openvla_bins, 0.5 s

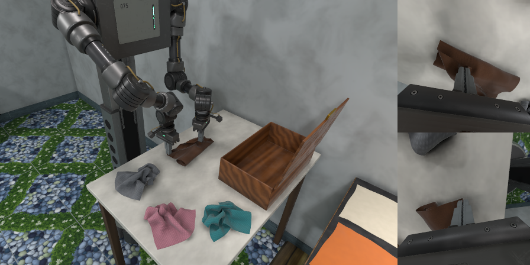R -148 93 1255, -2 84 55, -77 -36 53, 2. L 11 32 1302, -4 82 57, -40 51 -77, 1. Base. Camera 822, 4 -82 -57

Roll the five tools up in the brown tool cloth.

128 128 128 128 128 128 1 127 122 129 130 117 119 0 128 128 128
